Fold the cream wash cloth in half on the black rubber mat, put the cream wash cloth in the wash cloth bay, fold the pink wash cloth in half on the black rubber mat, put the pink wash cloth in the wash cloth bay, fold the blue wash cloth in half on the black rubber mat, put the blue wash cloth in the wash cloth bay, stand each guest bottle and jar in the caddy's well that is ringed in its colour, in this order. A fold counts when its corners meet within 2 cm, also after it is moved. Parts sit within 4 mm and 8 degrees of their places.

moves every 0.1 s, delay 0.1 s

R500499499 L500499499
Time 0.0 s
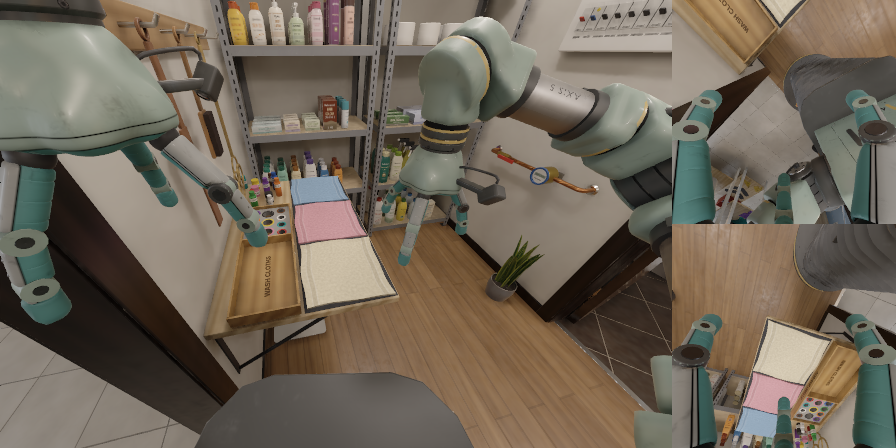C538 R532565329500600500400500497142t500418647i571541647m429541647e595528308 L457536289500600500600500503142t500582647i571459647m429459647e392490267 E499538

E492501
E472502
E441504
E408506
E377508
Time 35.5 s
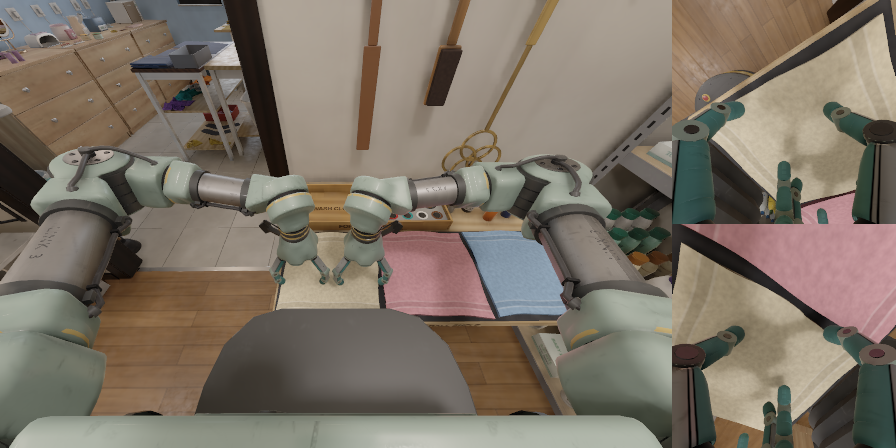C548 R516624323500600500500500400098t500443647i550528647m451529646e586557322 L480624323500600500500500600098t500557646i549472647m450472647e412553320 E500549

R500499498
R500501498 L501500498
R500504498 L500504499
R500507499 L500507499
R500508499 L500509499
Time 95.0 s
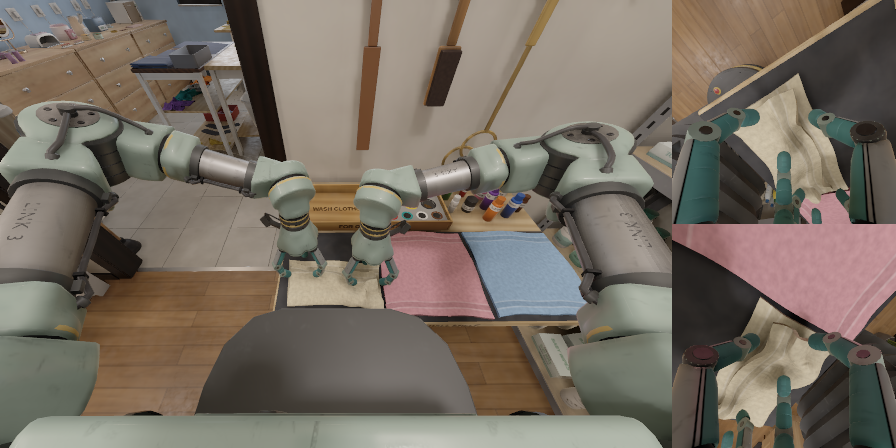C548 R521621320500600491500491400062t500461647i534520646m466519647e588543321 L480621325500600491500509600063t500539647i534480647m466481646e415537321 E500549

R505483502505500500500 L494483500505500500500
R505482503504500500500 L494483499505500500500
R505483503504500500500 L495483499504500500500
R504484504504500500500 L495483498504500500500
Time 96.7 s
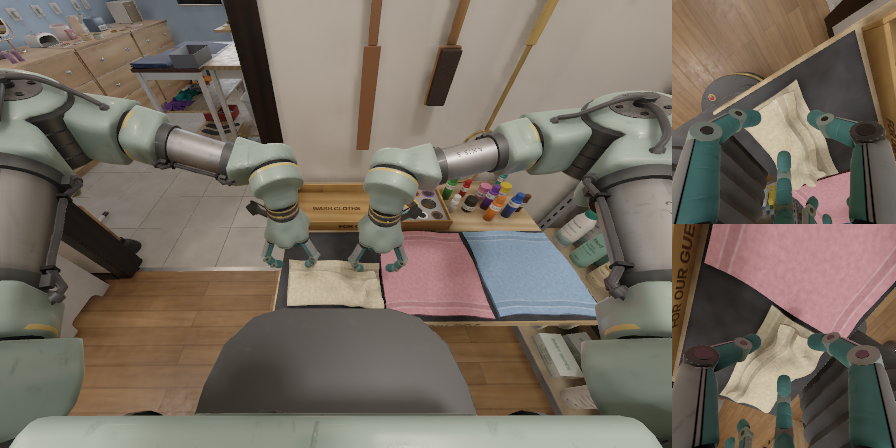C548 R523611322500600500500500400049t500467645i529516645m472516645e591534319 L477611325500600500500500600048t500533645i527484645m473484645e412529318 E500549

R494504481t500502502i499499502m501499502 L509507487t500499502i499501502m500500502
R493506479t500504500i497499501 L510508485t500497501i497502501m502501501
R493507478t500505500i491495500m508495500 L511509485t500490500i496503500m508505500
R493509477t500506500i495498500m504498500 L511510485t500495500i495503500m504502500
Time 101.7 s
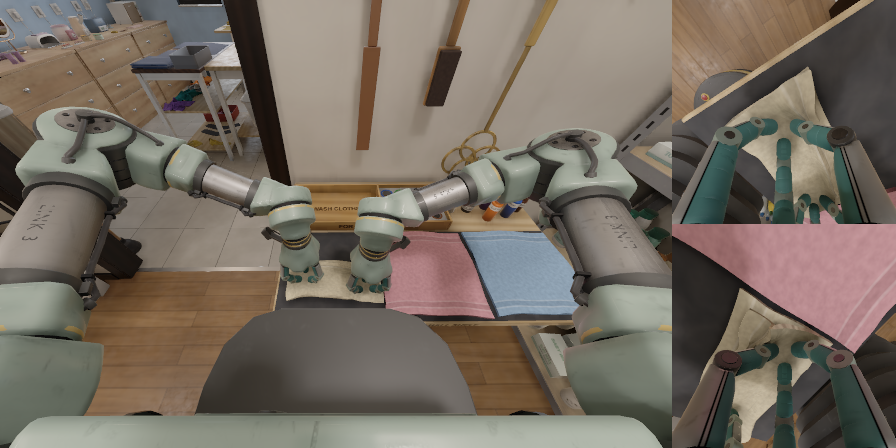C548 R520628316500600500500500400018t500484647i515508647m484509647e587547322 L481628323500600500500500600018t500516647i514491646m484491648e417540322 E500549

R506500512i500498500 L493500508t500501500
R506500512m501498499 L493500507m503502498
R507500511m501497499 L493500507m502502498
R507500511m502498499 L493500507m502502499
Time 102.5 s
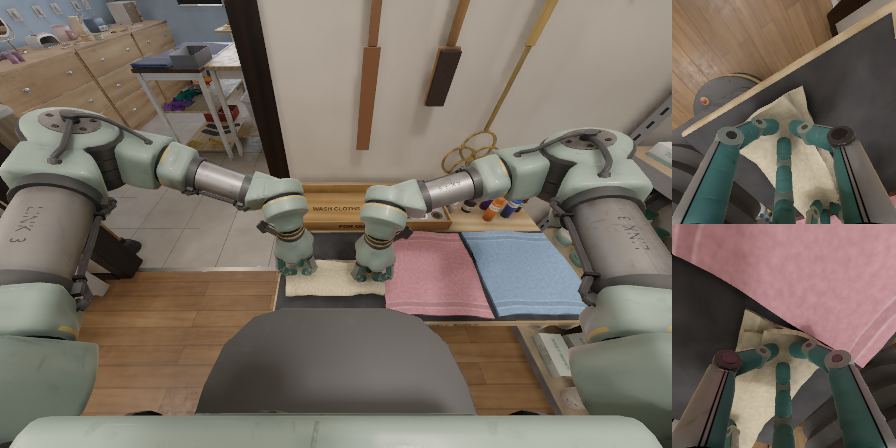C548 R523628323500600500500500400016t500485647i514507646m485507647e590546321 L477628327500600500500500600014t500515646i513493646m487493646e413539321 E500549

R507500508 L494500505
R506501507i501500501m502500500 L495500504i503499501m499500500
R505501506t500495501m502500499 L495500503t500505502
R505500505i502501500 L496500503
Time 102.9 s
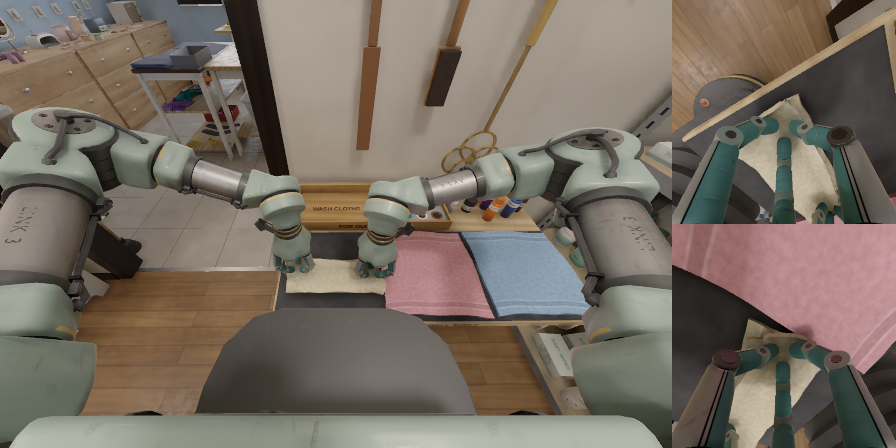C548 R525628325500600500500500400015t500485646i513508647m485507647e591546320 L475627329500600500500500600015t500515646i514493647m486493646e412539320 E500549

R504500504m502500499 Li502499501
Rt500494502
Lt500506502
Rt500494503 Lm500499500
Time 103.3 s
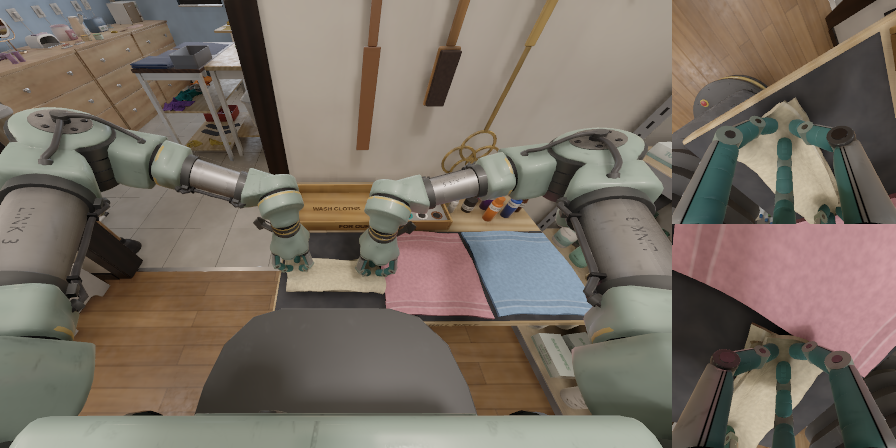C548 R525628326500600500500500400015t500485645i513508646m486507646e592546320 L475627329500600500500500600016t500515646i515492647m486493646e412539320 E500549

Rt500496502i501500501m502500500
Rt500501500i496497498m505498498 Lt500505502i501499500
R502499500t500505498i492495496m509495496 L500500499
R502497500t500505498i492495496 L500498499i500499500
R502495500t500502499i496498498m504498498 L499495499t500505503
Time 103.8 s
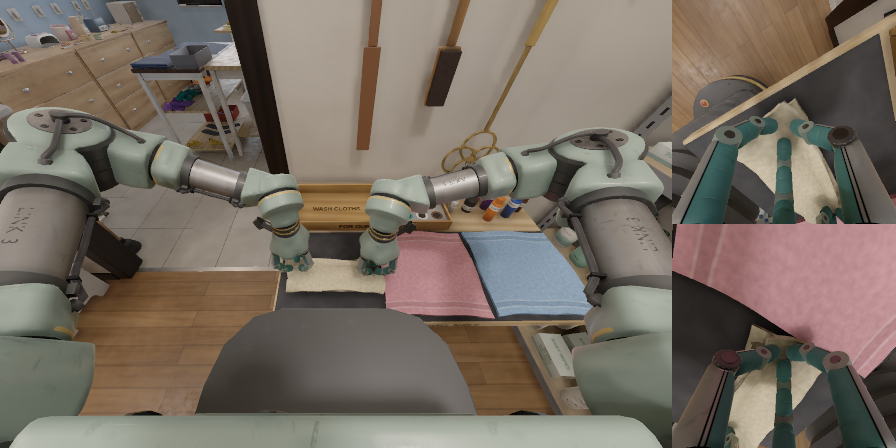C548 R526628326500600500500500400003t500489644i508504643m493504644e592546320 L475627329500600500500500600017t500516646i515492647m486492646e412539320 E500549

R501491499t500499501i500500501m500500501 L499492499
R500489499t500498502i502501502m498501502 L499489498
R500487499t500495503i507504503m493505503 L499487498i499500500
R501486499t500494502i507505502m493505502 L499486498t500502500i501500500m499499501
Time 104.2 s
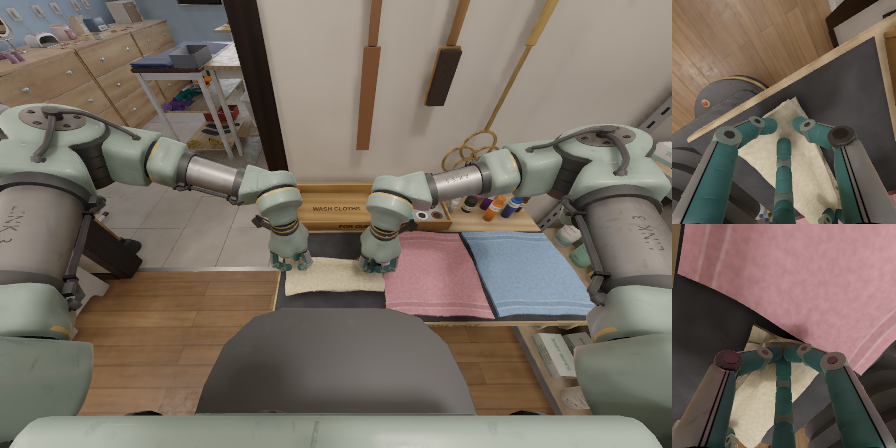C548 R526625326500600500500500400006t500487646i509505645m491505645e592544319 L474625329500600500500500600020t500521649i515491647m486492646e411537319 E500549

R501485499i506504502 L499485499t500498498m499499500
R502485499t500494500i506504501m494504501 L499485498t500500498i504498500m496498500
R502484500 L498484498i503498500
R502485500t500493500i507504500m493504500 L497485497t500505499i506497500m493496500
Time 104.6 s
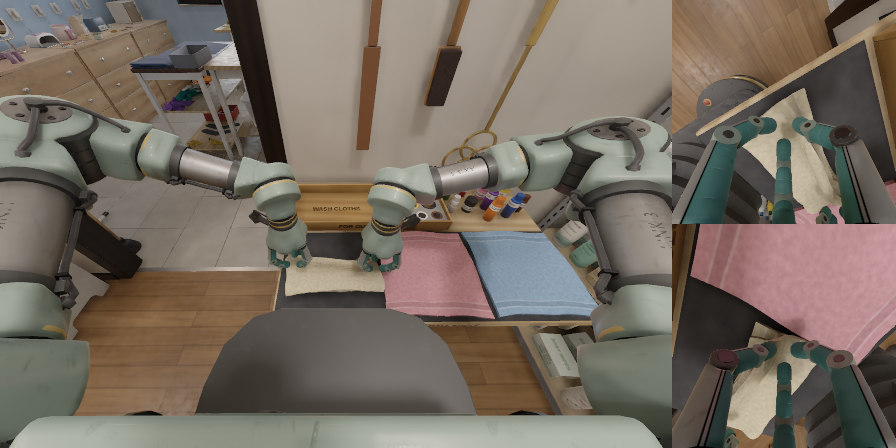C548 R527621326500600500500500400023t500480646i517510647m484510647e593541319 L474620329500600500500500600024t500520647i517490647m483490646e410534318 E500549

R502485501t500494500m494503500 L497485497t500505499i505497500
R502486500t500493500i506504500m493503500e500489498 L497486497t500507500i506497500m494496500
R503487501t500494500i506503500m494503500 L497487497t500507500i506496500m494497500
R503489500t500493500i506504500m494504500 L497489497t500507500i506496500m494497500
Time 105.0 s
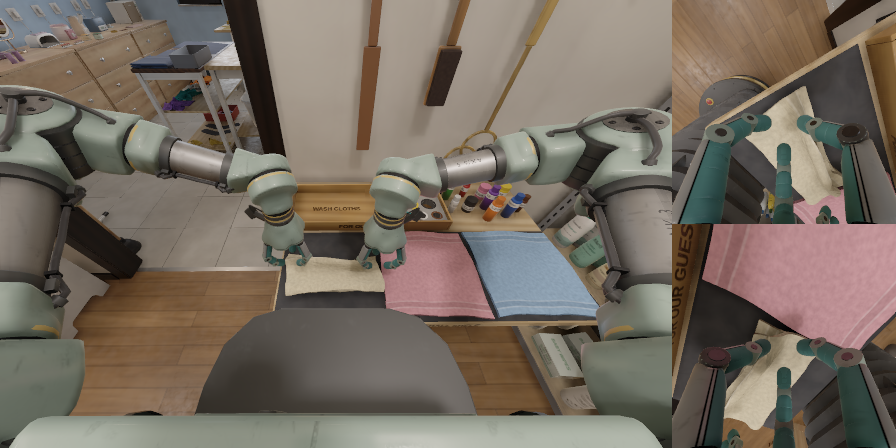C548 R527616327500600500500500400038t500472646i523514647m477513647e594537318 L473616328500600500500500600038t500528647i523487647m477486646e408532317 E500549

R502490500i505503500m495503500 L497491497t500505500i505497500m495497500
R501492500 L498493498t500503500
R501495500i502501500
L499497499
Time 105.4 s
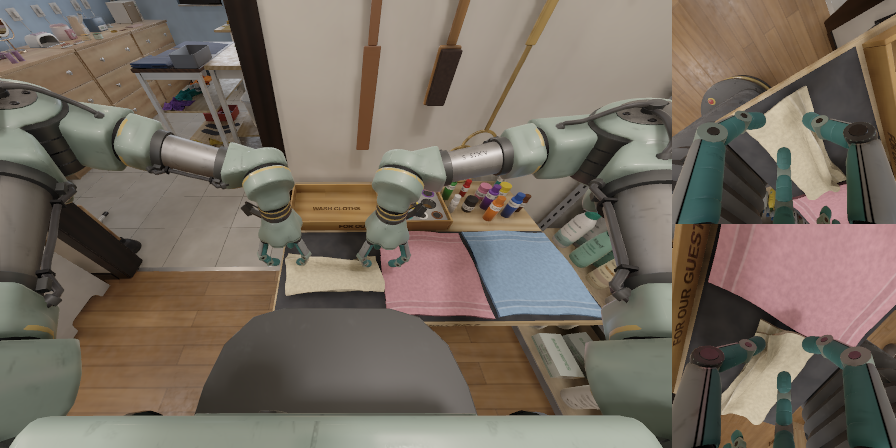C548 R528614327500600500500500400049t500468646i528516647m472516647e594535317 L472614328500600500500500600049t500533647i528484647m472484646e407530316 E500549

hold
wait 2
R498500500i500499500 L504500499t500499500
R497501501m501500500 L508501500i499500500
R495502502t500504499i494497498m506496498 L513502502t500495499i494503499m505503499
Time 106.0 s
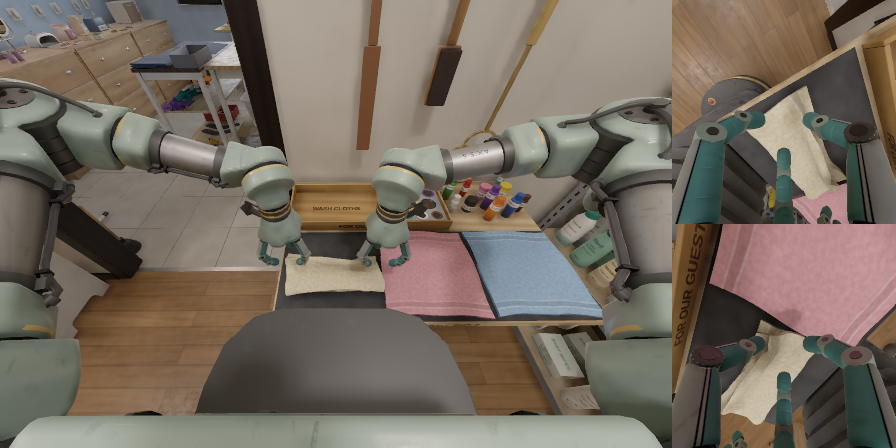C548 R528614327500600500500500400049t500467646i528516647m472516647e594535317 L473614328500600500500500600049t500532647i528484647m472484646e408530316 E500549

R494503503t500503500i497499500m503498500 L516503503t500497500i497502500m502502500
R493504504t500507498i491495497m509494497 L519504503t500495499i494504498m506503499
R492505504t500501501i499500501m501500501 L520505503t500490497i488507495m512507496
R492506504t500504499i495497498m505497498 L520506503t500499500i498501500m502501500
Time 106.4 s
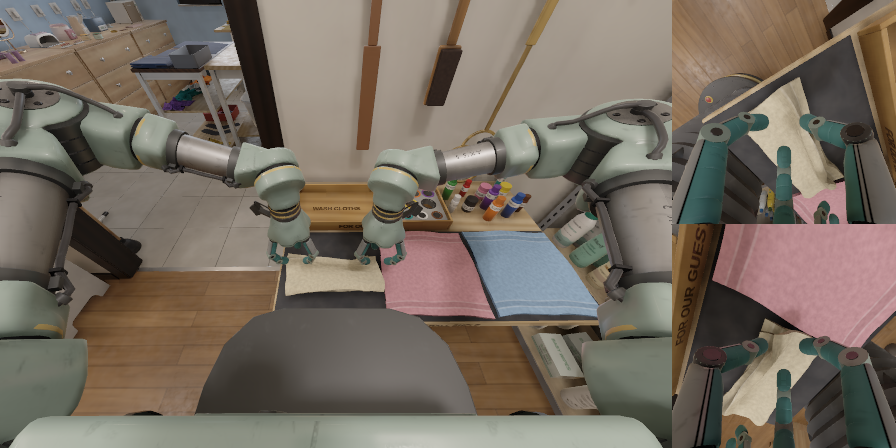C548 R526615329500600500500500400036t500473645i522513645m478512645e592536319 L478615329500600500500500600035t500526645i521488645m478487645e413531319 E500549

R493507504t500508497i490494496m510494496 L519506504t500496499i494503499m505503499
R493507504t500501500i499499500m502499500 L518507503t500504502i506497503m495497503
R494508503t500504499i495497499m505497499 L516508503m496498502
R495509502t500495503i507504504m493505504 L512509501
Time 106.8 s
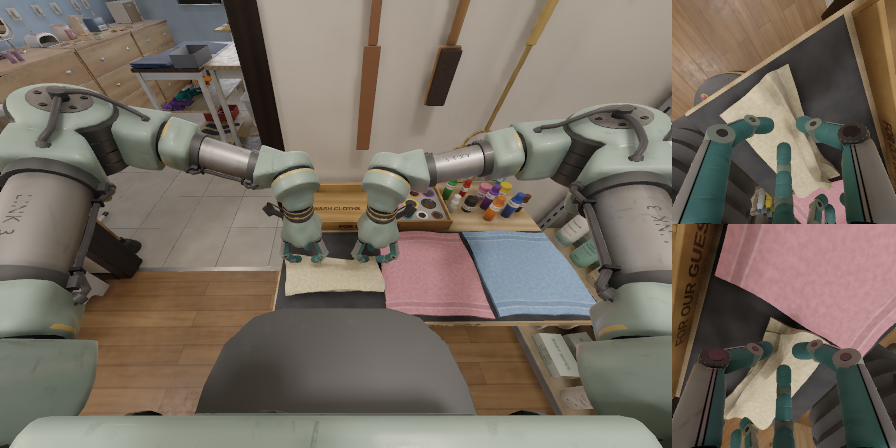C548 R523618330500600500500500400027t500476645i518510644m483510644e589538320 L484618330500600500500500600034t500526646i521488646m478487646e419534321 E500549

R496509501 L508510500e509505504
R497510501m494504502 L505510500e506505503
R498510500 L503510499
R498510499 L502510499
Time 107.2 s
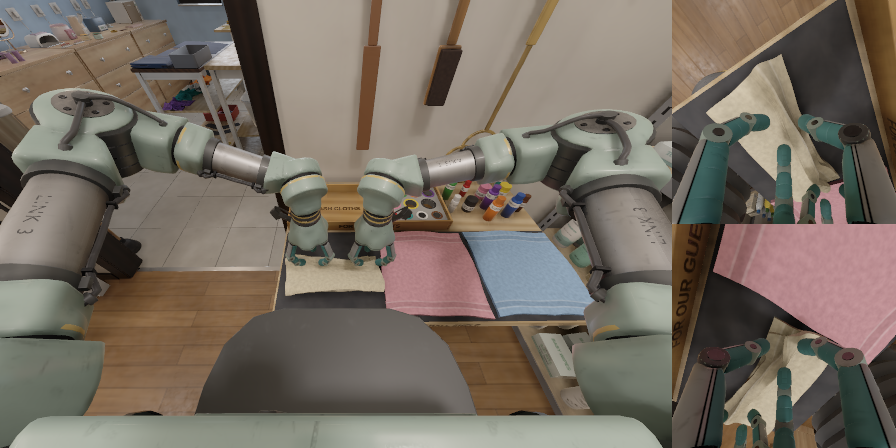C548 R522621331500600500500500400037t500473647i523513647m477514647e588541321 L486621331500600500500500600038t500527647i523487647m476487647e422535323 E500549

R499510499m499500500 L501510499
R499509499 L501509499
R499509499 L500508499
R499507499 L500507499
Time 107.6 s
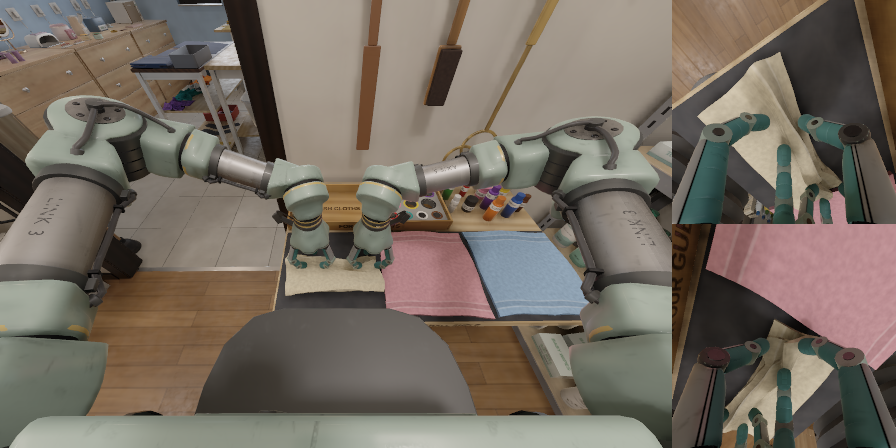C548 R522625331500600500500500400038t500473647i523513647m477514647e588543321 L486625331500600500500500600038t500527647i523487647m476486647e423537323 E500549

R499506499 L500506499
hold
hold
hold
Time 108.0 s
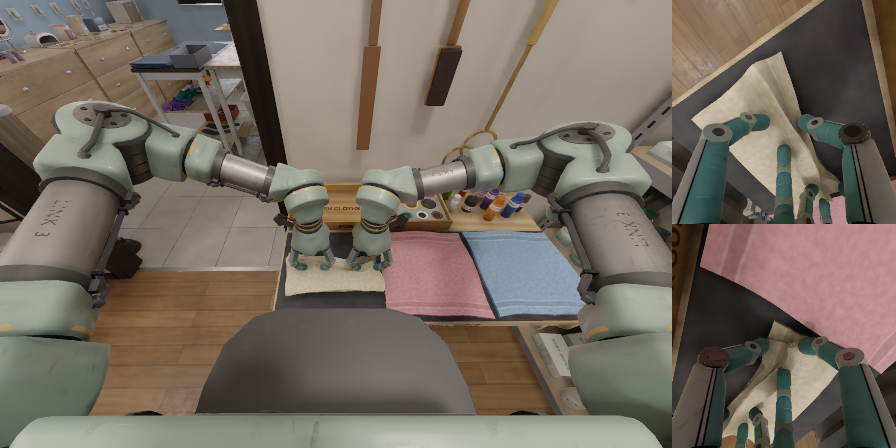C548 R522626331500600500500500400038t500473647i523513647m476513647e587544321 L487626331500600500500500600038t500527647i523487647m476487647e423539323 E500549

hold
Rt500506500i495497500m505498500 Lt500495500i496502500m505503500
hold
Rt500506500i495497500 Lt500495500i496502500
Rt500506500i495497500m505497500 Lt500495500i496502500m505503500
Rt500506500i495497500m505497500 Lt500495500i496502500m505503500
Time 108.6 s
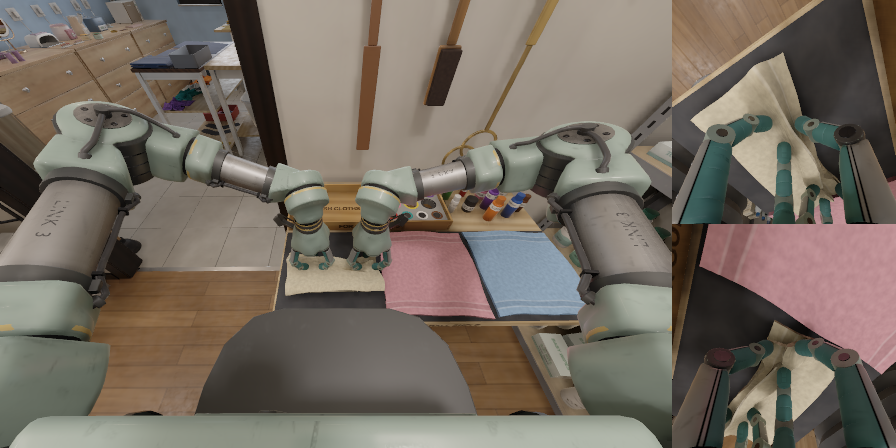C548 R522626331500600500500500400028t500479647i519511647m479512647e587544321 L487626331500600500500500600028t500522647i520489647m481489647e423539323 E500549

Rt500506500i495497500m505497500 Lt500495500i496502500m505503500
Rt500506499i494497499m506497499 Lt500495500i496503500m505503500
Rt500506499i494497499m506497499 Lt500495500i496503500m505503500
Rt500506499i494496499m506497499 Lt500495500i496503500m505503500
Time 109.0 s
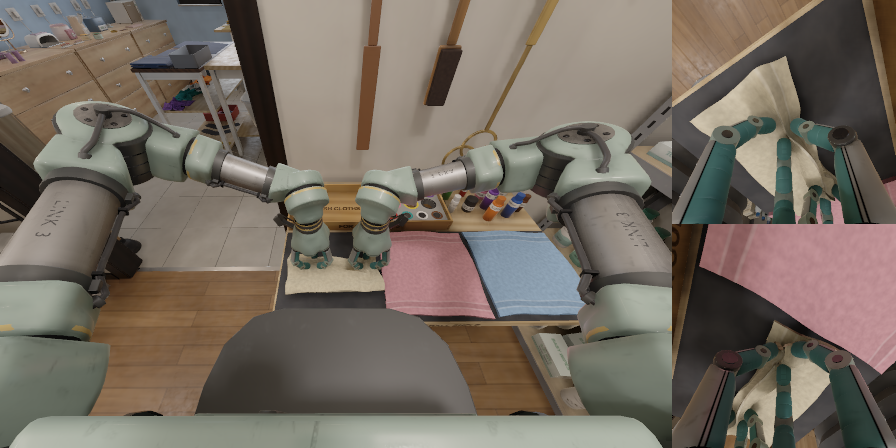C548 R522626331500600500500500400017t500486647i514508647m484509647e587544321 L487626331500600500500500600017t500516647i516491647m486492647e423539323 E500549

Rt500505500i494496499 Lt500495500i495503500m506503499
Rt500505500i493496499m506497499 Lt500495500i495502500m506503499
Rt500505500i493495499m505497500 Lt500494500i495503500m506504499
Rt500501499i497497498m505497499 Lt500494499i495503499m506504499
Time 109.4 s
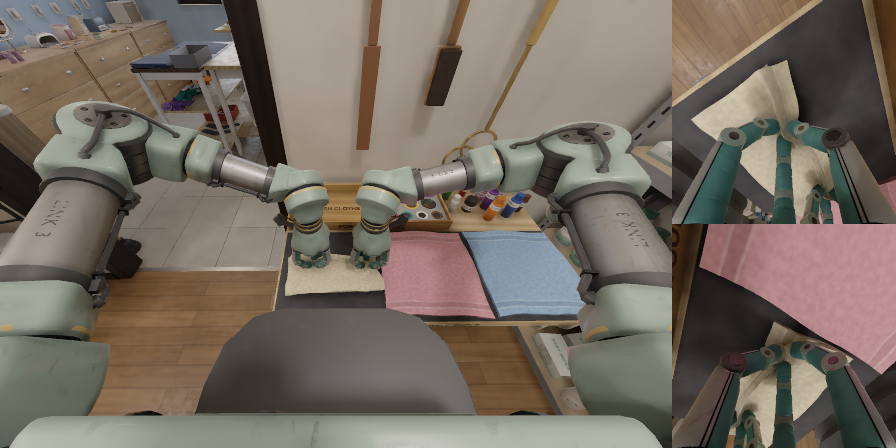C548 R522626331500600500500500400010t500489648i512508649m488507647e587544321 L487626331500600500500500600008t500512648i511493647m490494648e423539323 E500549

Rt500501499m506496499 Li494504499
Rm507496499 Lt500497498i493504499m503502498
R500500499
Rt500503499i495496498m504498498 Lt500490495i490506494m512507493
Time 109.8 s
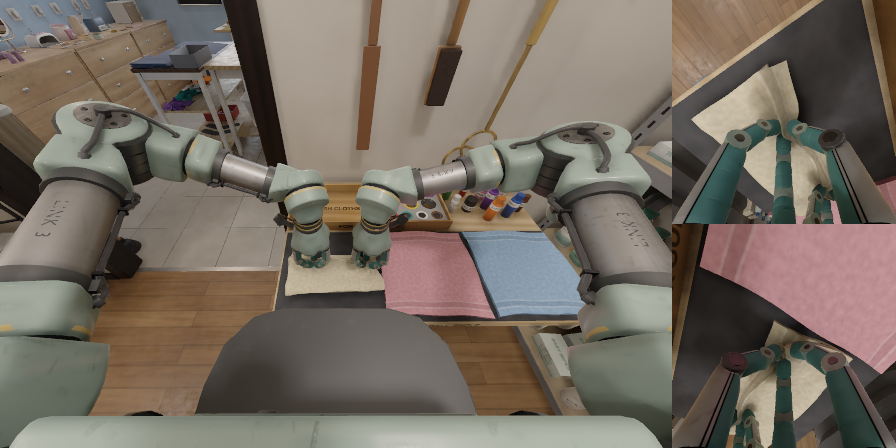C548 R522626331500600500500500400009t500488648i513508648m490505649e587544321 L487626331500600500500500600006t500512648i509495649m491494648e423539323 E500549

Rt500514493i481488489m517490488 Lt500479488i477513482m525515482
Rt500524485i469482476m529483475 Lt500469480i467519469m536521469
Rt500531478i462478465m537479465 Lt500468477i465521465m538523464
Rt500529479i464478466m536479466 Lt500468478
Lt500469478i468522467m536522465
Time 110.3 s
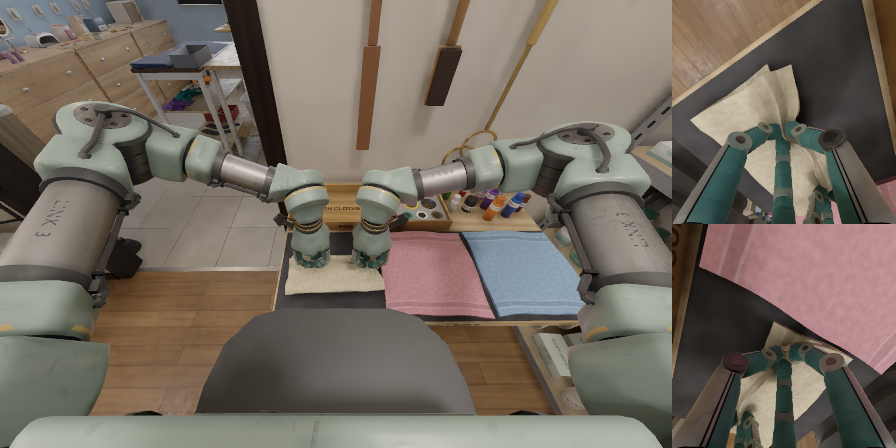C548 R522627331500600500500500400004t500491646i510507647m492505647e587544321 L487626331500600500500500600002t500509647i505494646m493494647e423539323 E500549

Rt500528480i465479467 Li469522468
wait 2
R501498499 L499498499
R501497499 L499497499
R502495499 L499495499
R502494499 L499494499
R503493500 L499493499
R503492500 L498492499
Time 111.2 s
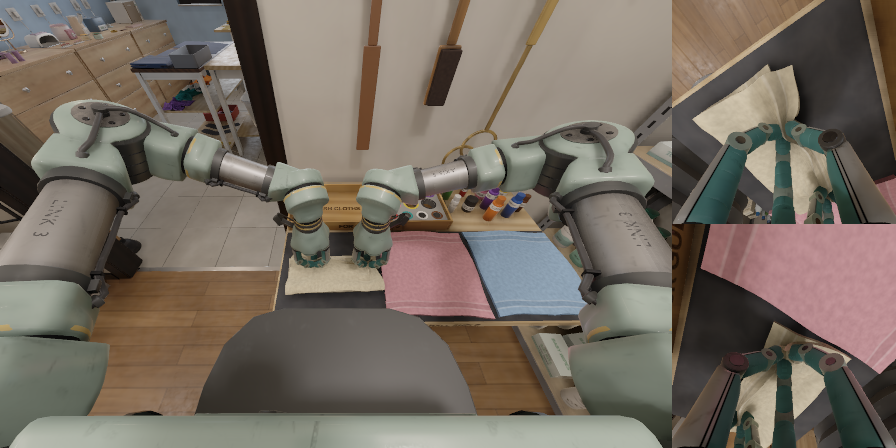C548 R522625331500600500500500400004t500491646i509507647m492505647e588543321 L486625331500600500500500600002t500509647i504494646m493494647e422538323 E500549

R504492500 L498492499i469522468
R504492500 L498492499
R504493499 L498493499
R503494499 Li470522469
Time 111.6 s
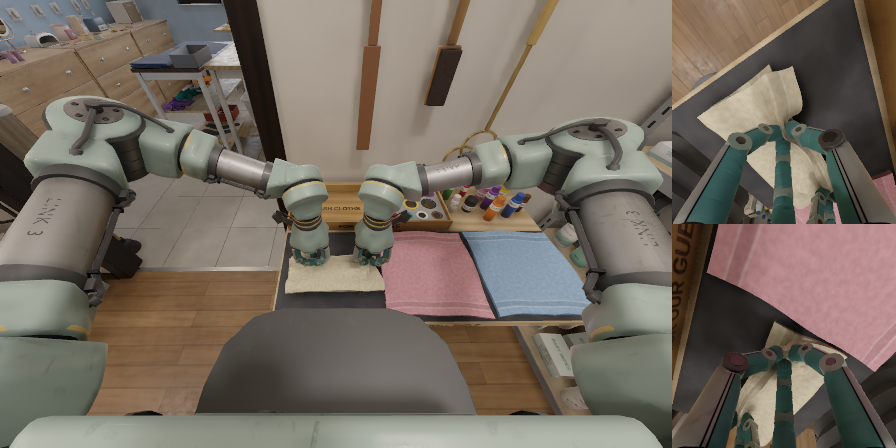C548 R523623331500600500500500400004t500491646i509507647m491505647e589542320 L486623331500600500500500600001t500509647i503493646m493494647e422537323 E500549

R503496499 L498496499
hold
hold
hold
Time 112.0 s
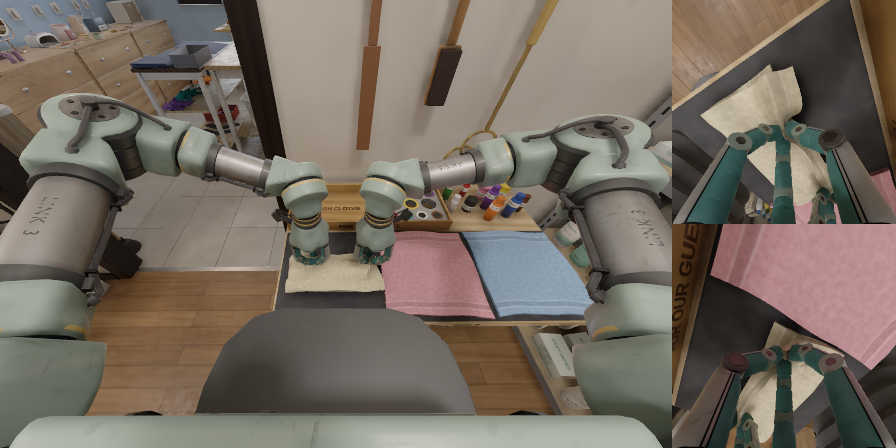C548 R523622331500600500500500400004t500491646i509507647m491505647e589542320 L486622331500600500500500600001t500509647i503493646m492494647e422536323 E500549

hold
R502499498501500499500 L499499498501500500500
R502499498502500499500 L499499497503500500500
R502499497504500499500 L499499495505500501500
R503498496506500500500 L500499494506500501500
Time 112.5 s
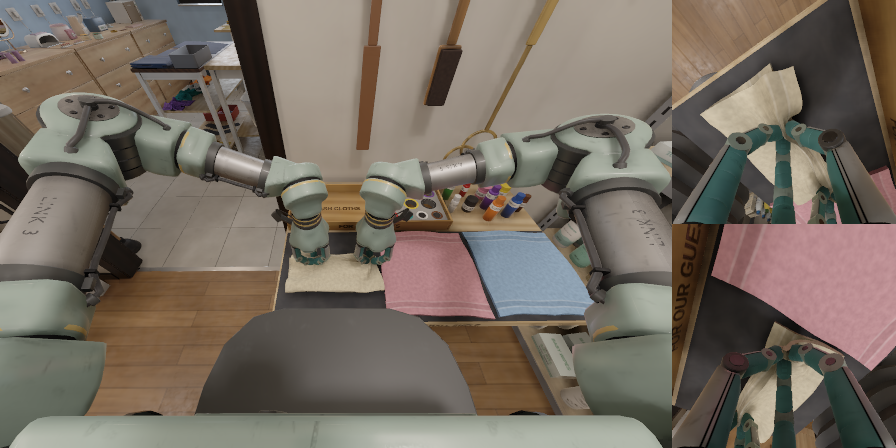C548 R523622331500600502500502400004t500491646i509507647m491505647e589541320 L487622330501600502500498600001t500509647i503493646m492494647e422536323 E500549

R503498496507500500500 L500499493507499501500
R504498496508500500500 L501500493507499501500
R503499496508500499500 L501500492508499501500
R503499496508500499500 L501500492508500500500
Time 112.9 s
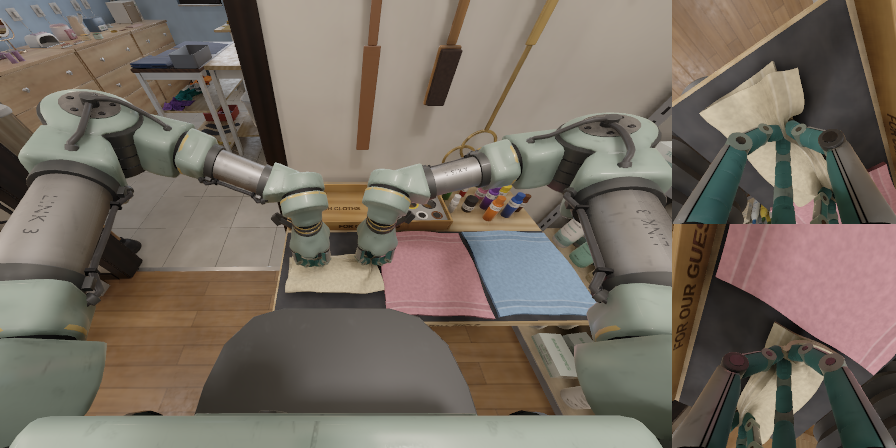C548 R524622331499600510501510400004t500491646i509507647m491505647e590541320 L487622329500600510500490600001t500509647i503494646m492494647e423535323 E500549

R502498496508501499500 L500499492508500500500
R502498496508501500500 L500499493508500500500
R502498496507500500500 L500499494507500500500
R502498497505500500500 L500499495
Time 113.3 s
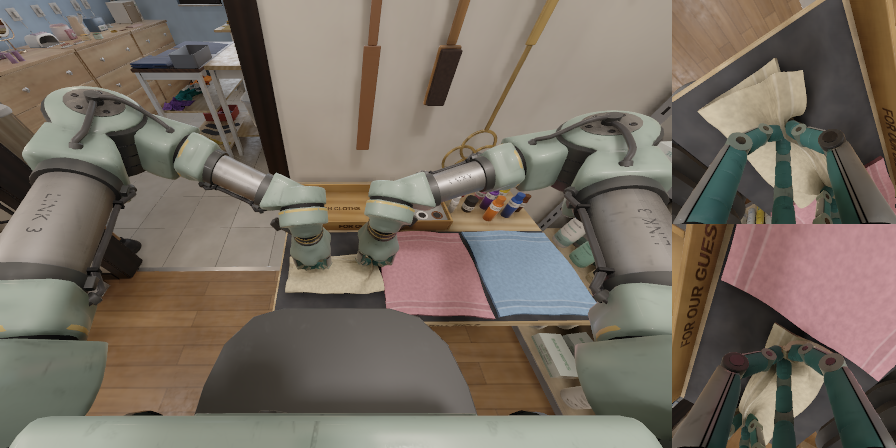C548 R524622330500598518500518402004t500491646i509507647m491505647e590540320 L488622327501598518500482598001t500510647i503494646m492495647e424534323 E500549

R502498498 L500499496503500501500
hold
hold
hold
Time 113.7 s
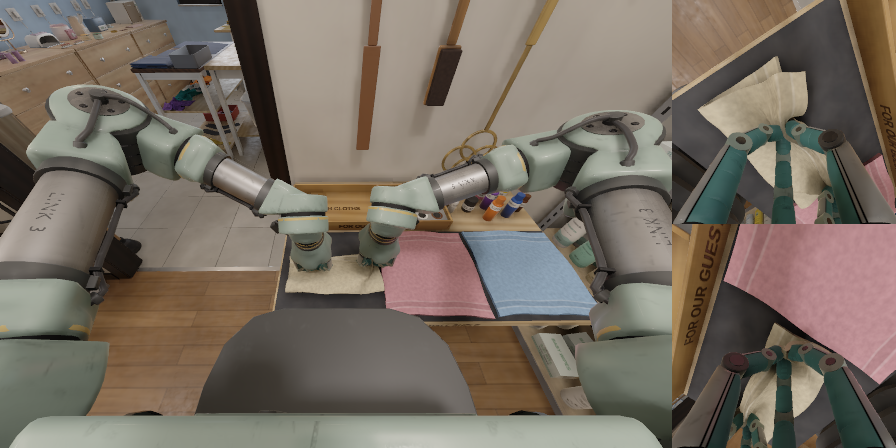C548 R524622330499598520500520402004t500491646i509507647m491505647e591540320 L488622327500598521500479598001t500510647i503494646m492495647e426534324 E500549

Rt500528481i466479468m535480467 Lt500469479i470521470m536522467
Rt500517488i476485480m525486479 Lt500480486i480515481m525516478
Rt500496497i498497494m502499494 Lt500502496i503502496m502502494
Rt500481500i515507499m485509499 Lt500518499i520492501m484492499
R501499499t500479501i518509500m482511500 Lt500520500i524490502m481489500
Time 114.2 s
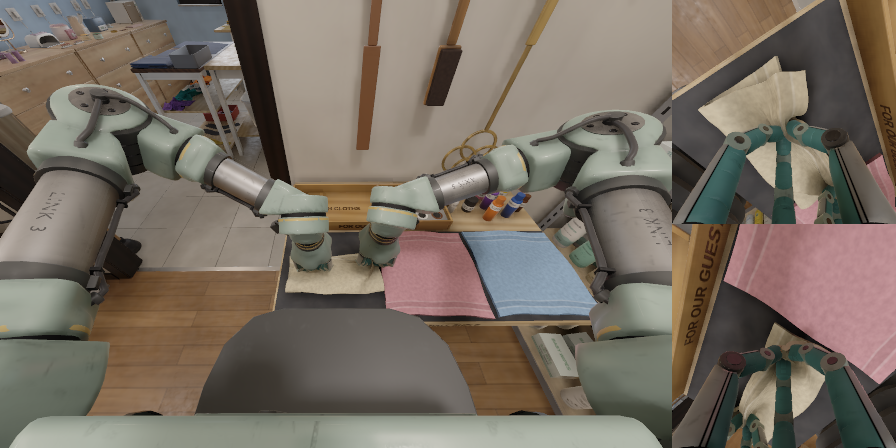C548 R525622330500598520500520402010t500485645i511507645m490505644e591540320 L488622327500598521500479598007t500515645i506494643m490494645e426534323 E500549

Rt500479502i519510502m480512502 Lt500520501i525489503m479488501
R500499499501500500500t500492501i509505501m490506501 Lt500508500i511495501m490494501
Rt500499500i502501500m498501500 Lt500501500i503499500m497499500
Rt500503500
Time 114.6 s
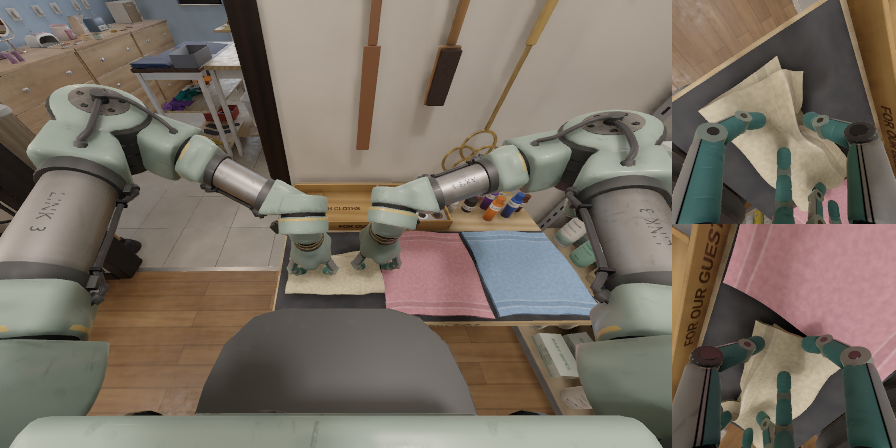C548 R525622330500598521500521402048t500468647i528516646m472516646e591540320 L488622327500598521500479598048t500532646i527484646m473484646e426534323 E500549

Lt500498500
Ri499500500 Lm501500500
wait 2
R498499499499500500500 L499499501499500500500
L499499503498500500500
R496499499498500500500 L498499505496500499500
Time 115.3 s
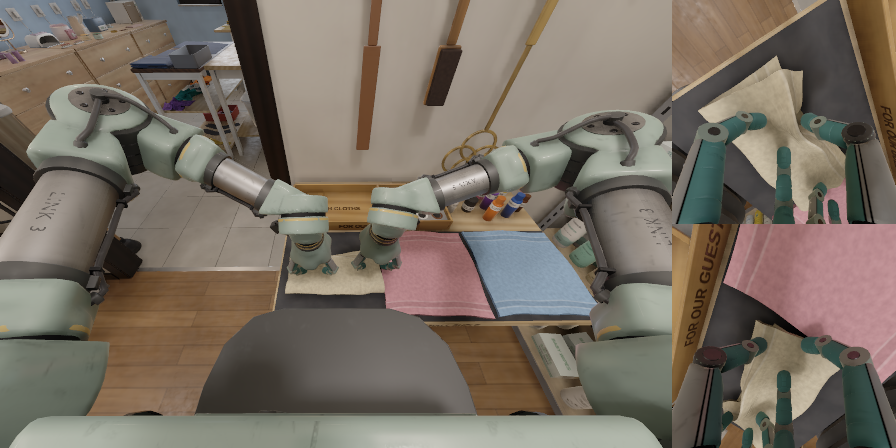C548 R525622330500598521500521402044t500470647i526515646m474515646e590540320 L488622327500598520500480598045t500530646i527485646m474485646e425534323 E500549

R496499499498500500500 L498498505495500499500
R496499499497500500500 L498498505495500500500
R496499498t500499500i501500500m499500500 L498498506495500500500t500501500m499500500
R496500498497500500500 L498499506494500500500
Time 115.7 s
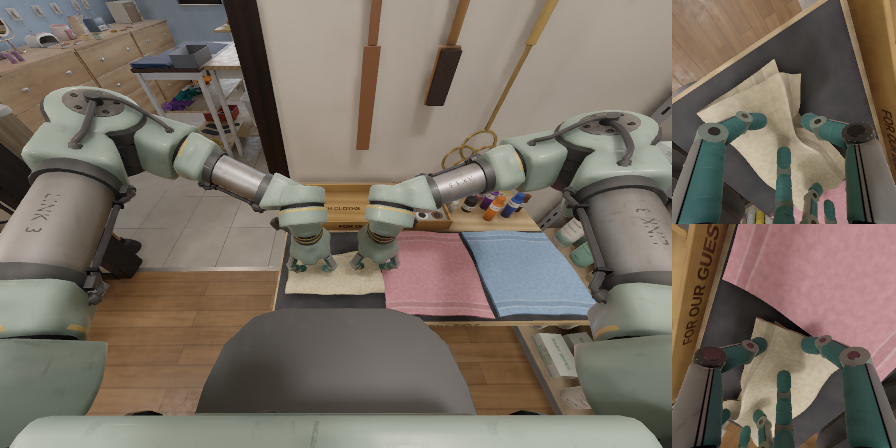C548 R524622330500598518500518402044t500470647i526515646m474515646e590540320 L487622328500599515500485599045t500530646i527485646m474485646e424535323 E500549

R495500498497500500500 L498499506494500500500
R495501498497500500500 L498499504494500500500
R495501498497500500500 L498499503495500500500
R495502498497500500500 L498501501495500500500
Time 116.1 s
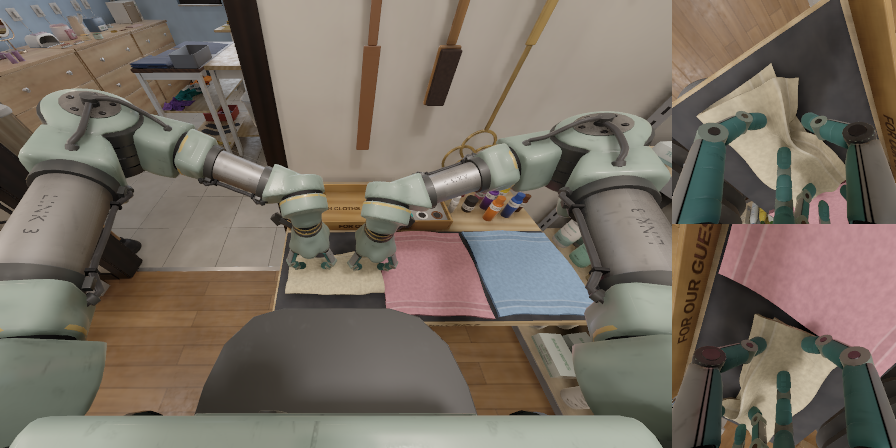C548 R522622329500599515500515401046t500469647i527515646m473515646e588541321 L487622330500600509500491600046t500531646i527485646m473485646e422535323 E500549

R494504498497500500500 L498504501495500500500
R494506498497500500500 L497506500495500500500
R494507497497500500500 L497508500496500500500
R495507497497500500500 L497508500497500500500
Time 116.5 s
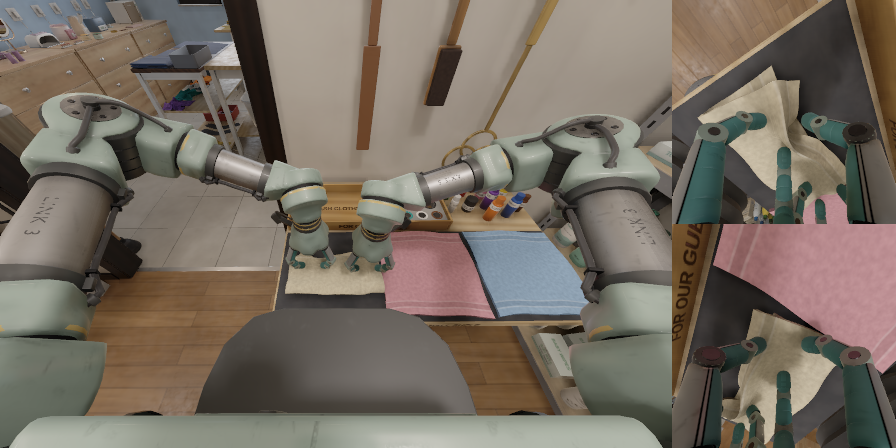C548 R520624329500599511500511401046t500469647i527515646m473515646e587543321 L486624331500600503500497600046t500531646i527485646m473485646e422537323 E500549

R496506496 L498507500497500500500
R498504495 L499504499
R499501494 L500502497
R499500493 L500500495
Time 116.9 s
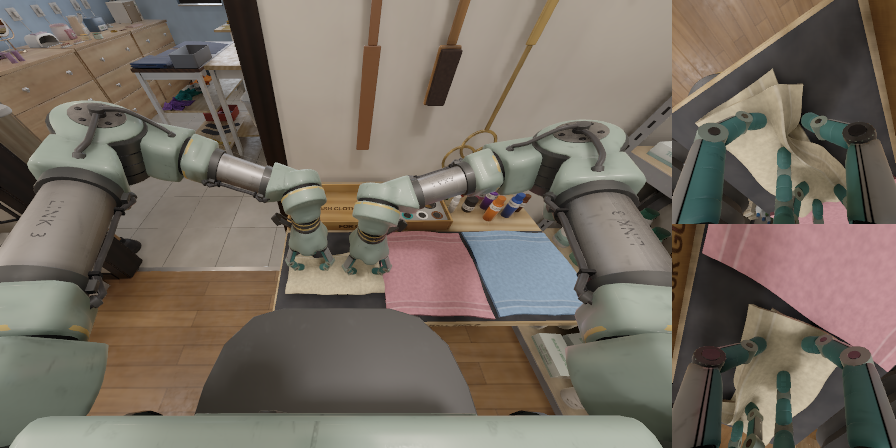C548 R519626328500600509500509400046t500469647i527515646m473515646e586544322 L485626331500600500500500600046t500531646i527485646m473485646e422539323 E500549

R499499492 L500499493
R499499491e496497501 L499499490
R499499491e496496501 L499499488
R499499490e496497501 L499499486
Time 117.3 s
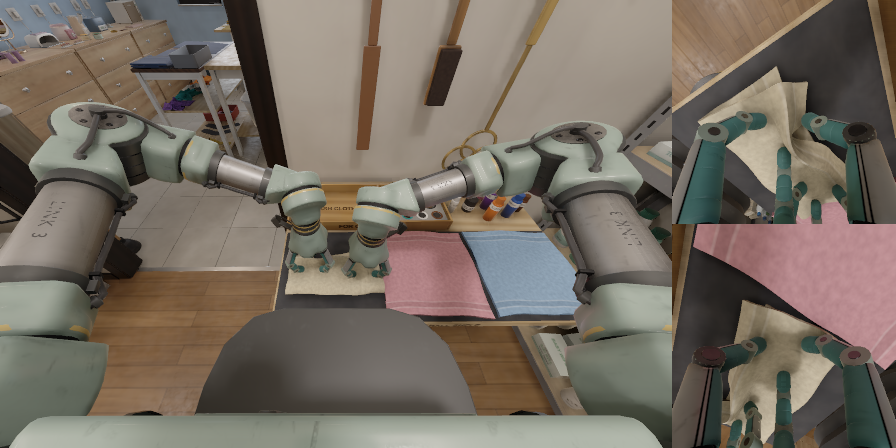C548 R519626326500600509500509400046t500469647i527515646m473515646e585544322 L485626329500600500500500600046t500531646i527485646m473485646e421539323 E500549

R499499490e500502500 L499499486
R500499489 L499499486e501499500
R500499490 L499499486
R500498489 L499498486
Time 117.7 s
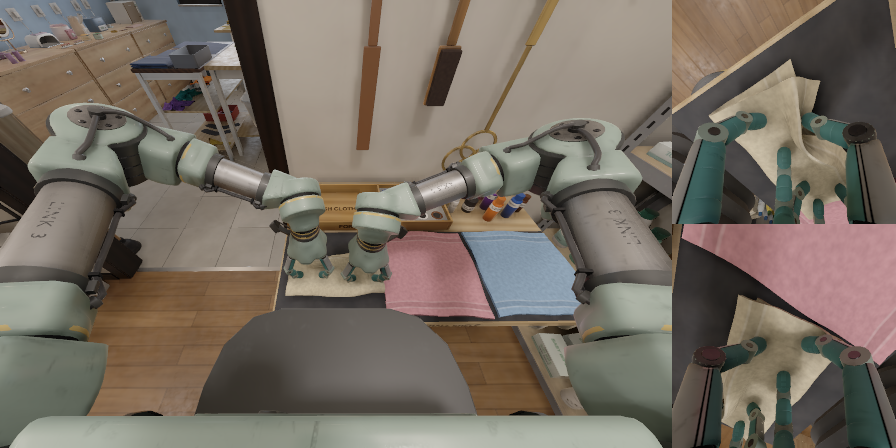C548 R519627323500600509500509400046t500469647i527515646m473515646e585544322 L485627325500600500500500600046t500531646i527485646m473485646e421539323 E500549

R500499489 L500499486
R500499489 L500500487
R500499490 L500499488
R499499490 L500499488
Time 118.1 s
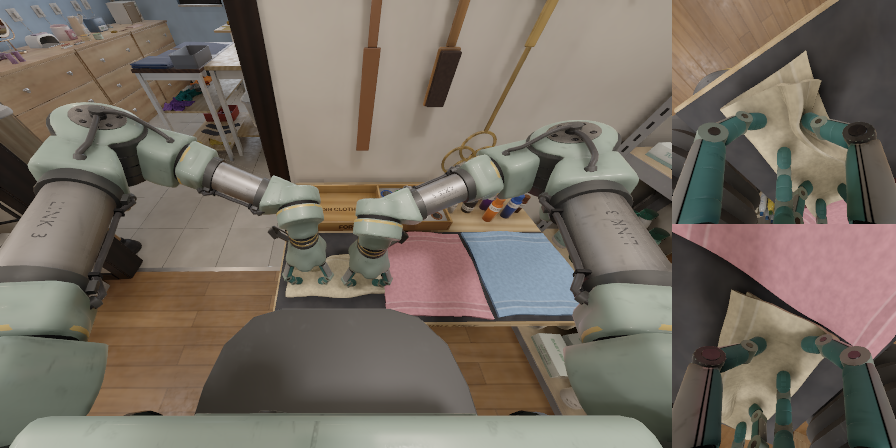C548 R519627320500600509500509400046t500469647i527515646m473515646e584544322 L485627321500600500500500600046t500531646i527485646m473485646e421539323 E500549

R499499490 L499499489
R499499490 L499499489
R499499491 L499499489
R500499491 L499499489
